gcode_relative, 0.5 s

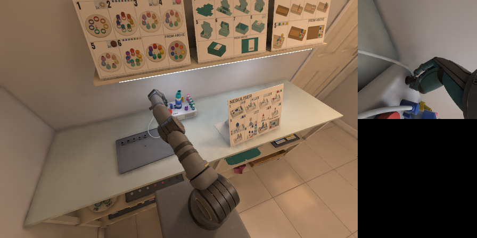R 727 -9 91, 1 -50 -87, 100 3 0, 8, tips 11 27 104, 20 49 106, 1 47 105. Base. Head -19 49. Camera 14 134 735, 63 -21 -75, -32 -95 0

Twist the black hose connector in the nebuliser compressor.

G91 G1 X-1.3 Y-1.7 Z23.5 A0.0 B0.0 C0.0 S15.6
M100 (thumb) -3.0 -18.9 5.5
M100 (index) 0.4 13.8 3.4
M100 (middle) -4.2 11.4 3.6
